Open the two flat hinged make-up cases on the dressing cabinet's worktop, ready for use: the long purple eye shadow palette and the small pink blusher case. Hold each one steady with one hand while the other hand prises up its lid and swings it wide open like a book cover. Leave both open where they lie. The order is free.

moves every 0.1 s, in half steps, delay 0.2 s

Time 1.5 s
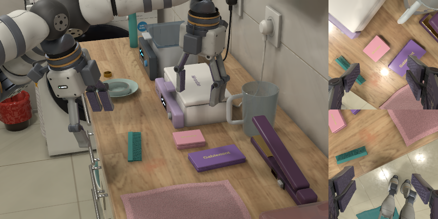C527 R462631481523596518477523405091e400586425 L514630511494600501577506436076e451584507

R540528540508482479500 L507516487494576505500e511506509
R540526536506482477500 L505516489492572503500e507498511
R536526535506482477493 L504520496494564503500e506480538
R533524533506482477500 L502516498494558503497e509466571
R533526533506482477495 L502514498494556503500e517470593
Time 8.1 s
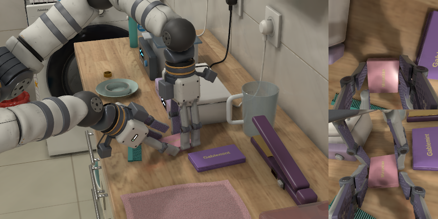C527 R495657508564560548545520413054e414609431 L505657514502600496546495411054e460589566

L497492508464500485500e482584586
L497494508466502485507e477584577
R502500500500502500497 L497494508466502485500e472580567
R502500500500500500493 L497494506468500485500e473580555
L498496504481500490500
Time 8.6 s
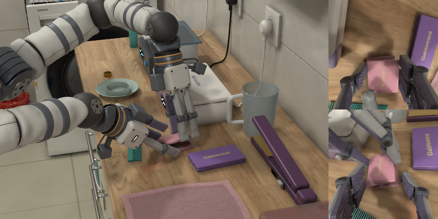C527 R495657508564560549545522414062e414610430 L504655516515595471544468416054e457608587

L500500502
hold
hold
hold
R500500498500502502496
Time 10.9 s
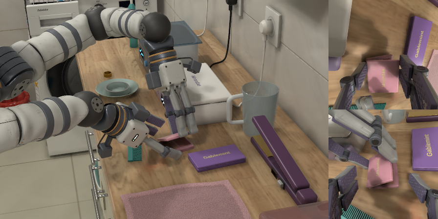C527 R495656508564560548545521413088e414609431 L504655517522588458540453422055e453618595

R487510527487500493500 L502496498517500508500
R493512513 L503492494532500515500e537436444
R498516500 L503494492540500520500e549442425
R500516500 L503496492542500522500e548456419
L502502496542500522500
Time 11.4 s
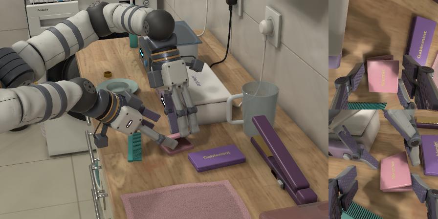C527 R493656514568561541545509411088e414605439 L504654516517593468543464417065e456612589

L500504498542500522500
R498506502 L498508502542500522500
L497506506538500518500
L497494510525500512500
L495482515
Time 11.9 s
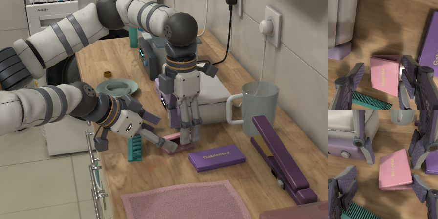C527 R493657514568561541546508411088e414605439 L504654516497600504546505411065e467602568

L490470519
L486466523500500498488
L486472525
L488482525500500500471
L488492525
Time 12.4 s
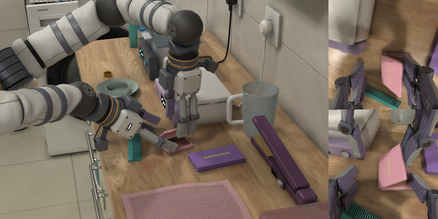C527 R493657514568561540546508411088e414605439 L502649519492599515545517412065e466599565

L490496523
L490500521
L492500519
L492500517
L493500513
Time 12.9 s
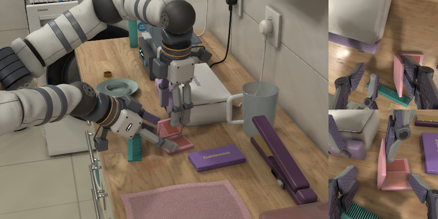C527 R493657514568561541546508411088e414605439 L499647525493599515545517412063e464599571

L497500508
hold
hold
L500502500
hold
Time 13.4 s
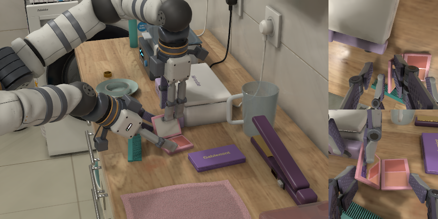C527 R493657514568561541546508411088e414605439 L498647528492599515545517412036e463600574

R500500500 L502496498
R498490500 L503488494
R492476497 L505470489
R479464490 L505452489
R470460477 L514452481498502498504
R466466463504502500500e479474452 L534472462495506494500
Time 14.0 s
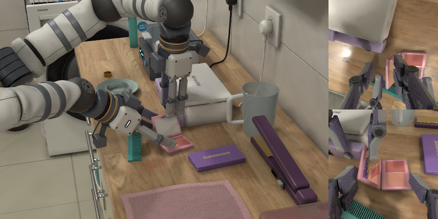C527 R492654514568561541546509411088e413604438 L498643527492599515545517412036e463599572

R479472448506506501495e479482446 L553496447493508491520
R500476436508510501500e480494444 L562510436491510489500
R521482432510512501490 L564518433491510489535
R540490434510512501500 L564522433491510489500
R552500441510510501497 L564530433493508489509
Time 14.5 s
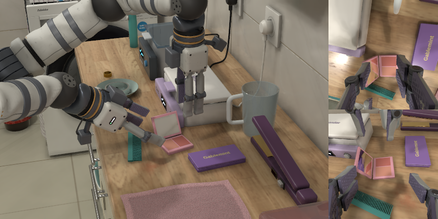C527 R487647504569560540542512410088e408598427 L507638517497599511541511410045e465595561

R561510450510510501500 L564534435491510487500
R559518464508510501500 L555538444491510487500
R547522483508510499500 L538538462491510487500
R528518497 L522530478493506491500
R512508501502504500500 L509516493495504494500
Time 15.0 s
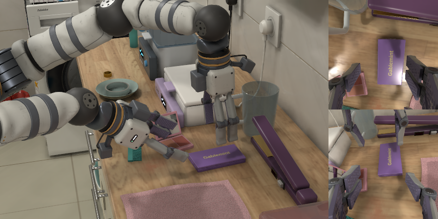C527 R499647490572557539534520408076e409603422 L523645501506600504534502406076e470598544

R504502500
L500502500500500498500
hold
hold
R515512505 L502514500
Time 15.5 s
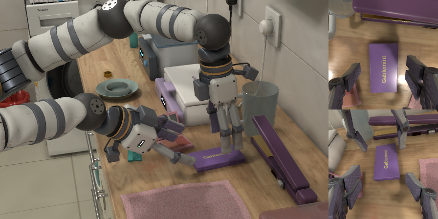C527 R503650489573556538531523408076e410606424 L525649498511599501531498405076e471599544

R531524509 L502528500e507518507
R535532511 L502536500
R529530509 L500530500
R517522506 L498522500
R510516503 L498516500
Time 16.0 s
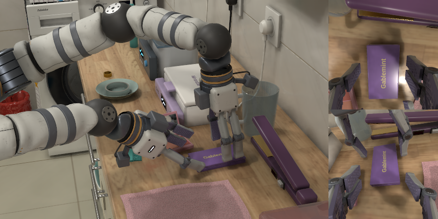C527 R508654491573556538531523408076e413610428 L526655498511599501532498405076e472602545

hold
hold
hold
R500500500500500498473 L500500500500500500473
hold
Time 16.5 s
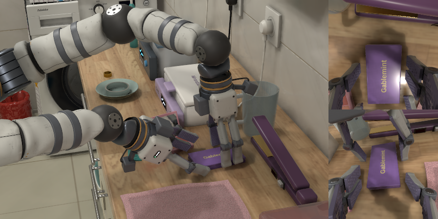C527 R510657492573556538531522407076e414613430 L526657498511599501532498405076e472603546

hold
hold
hold
hold
L500500502498500500500
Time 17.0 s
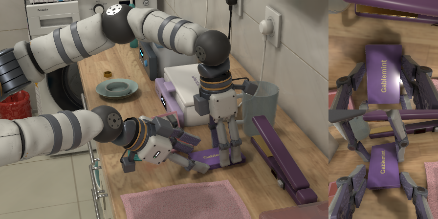C527 R510657492574556538531522408059e414613430 L526657498511599501531497405059e472603546

L500498502490500497500
L500496504481500494500
L499494506471500491500
R500502498506502503510 L499490506463502488500
R500502500 L497490510459500488500
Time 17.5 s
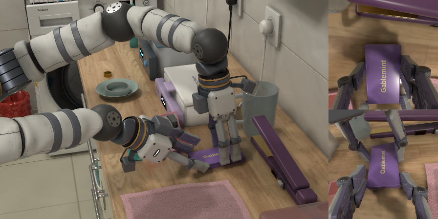C527 R510657492574556537532519407059e414612431 L525657498513599495532491406059e472603549

L499492510463502490508
L499494510463502490500
L497494508467500489500
R500500500500500500491 L497496506477500494500
hold
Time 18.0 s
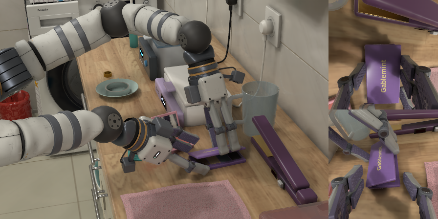C527 R510657492574556538531523408069e414613430 L525655500524590463528457414059e467608570

hold
hold
hold
L500500500500500500500
hold
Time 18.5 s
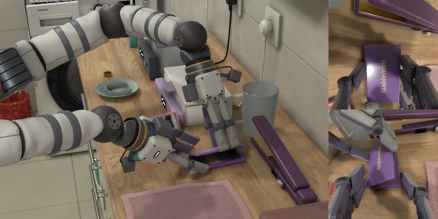C527 R510657492574556538531523408062e414613430 L525654501525587457527451417059e465610576

R502500500500500500497
hold
L498500502
hold
R500500500500502500531
Re500504498
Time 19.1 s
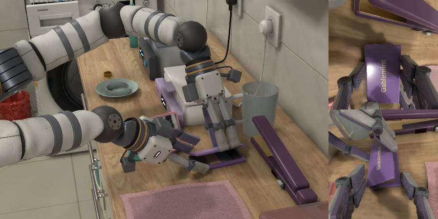C527 R510657492573556539531523408062e414613430 L525654501526587457528451417060e465610576

hold
R502500498500500500500 L500500500
hold
hold
R502498502 L500500500500500500511
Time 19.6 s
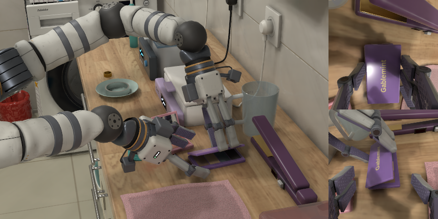C527 R510657492574556538531523408093e414614430 L525654501525587457527451417060e465610576

R507490509494500499500
R512482521490500497500
R509482533
R504492540 L500500500502500502500
R501504528 L502498496519500506500
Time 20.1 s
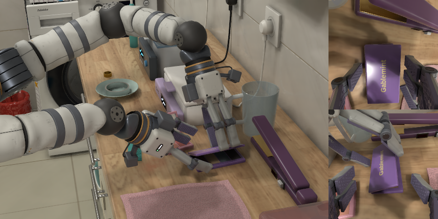C527 R512655494574557536531518407093e415613433 L525654501525587457527451417071e465610576

R500512516 L503494494535500511500
R498516504 L503492492544500514500
R498516500 L501494494546500516500
R500510500 L502500498546500516500
L500506498546500514500
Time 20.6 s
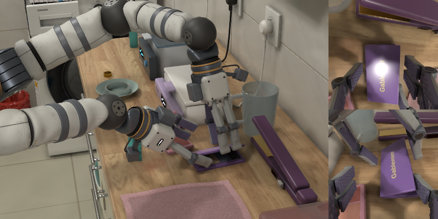C527 R512656500574556536531518407093e416613438 L525653500518596478530474408071e469605565

L500510502548500513500
L498506504543500512500
L497494508529500507500
L495480515512500503500
L494468523e496490519
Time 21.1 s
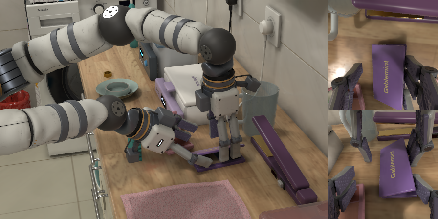C527 R512657499575556535531517407093e416613439 L525654500506599516531513406071e472601538

L491462529500500500487
L491468531
L491478529500498500465
L492490525
L492496523
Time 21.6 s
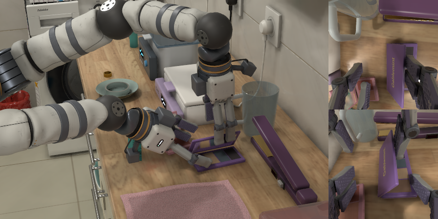C527 R512657499575556535531517407093e416613439 L523647507505598518531516406071e470598541

L492500523
L492500523
L494502521
L498502516
L499502508
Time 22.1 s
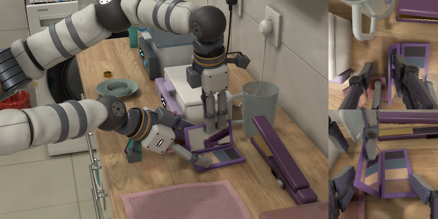C527 R512657499575556535531517407093e416613439 L520646512505598518532515406036e469597548

hold
hold
hold
R496496500502500502505 L504492496
R490486501 L503480492
R473474495e487474471 L503460488
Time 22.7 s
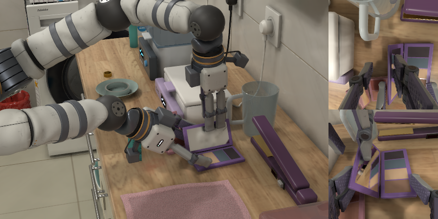C527 R512657499575556535531517407093e416613439 L520646514505598518532515406036e469597550

R455466488e484462457 L503444492
R448460481 L504440502
R451458477500500502505 L506444516500502500538
R457456470500500502500 L509454533
R460454462500500502511 L513458547500500500540
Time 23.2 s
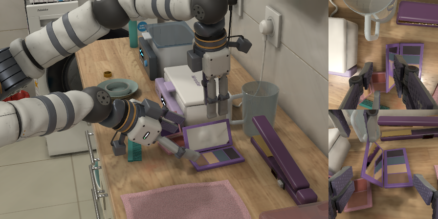C527 R504650497575556536531518407099e413606432 L521636512505598518532515406036e468593545

R469456449 L514468557502500500540
R478460442500500500507 L514476559502500500540
R489470449 L513486549500500500540
R496480460 L510492537500498500531
R500492478 L506496520
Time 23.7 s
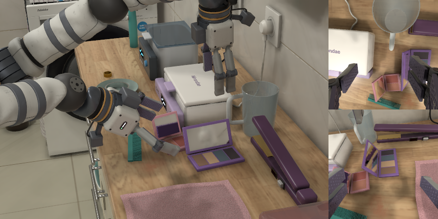C527 R495639487575556536531518407120e405597420 L524626524505598518531515406089e466591547

R501498490
hold
hold
hold
hold
